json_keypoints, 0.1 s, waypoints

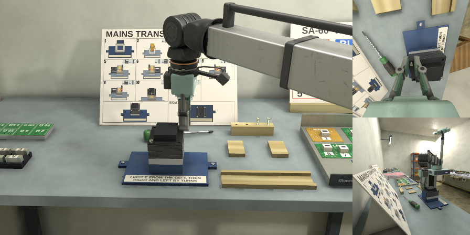R 601 -571 103, 0 0 -100, 10 99 0, 13. Base. Camera 566 285 505, 6 -91 -41, -100 -6 -2
{"arm": {"points": [601.0, -570.9, 223.1, 599.0, -587.8, 103.2, 602.4, -555.0, 103.1]}, "base": [0.0, 0.0, 0.000]}

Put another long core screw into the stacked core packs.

{"arm": {"points": [600.2, -571.8, 222.2, 598.1, -588.6, 102.3, 601.6, -555.9, 102.1]}, "base": [0.4, 0.0, 0.000]}
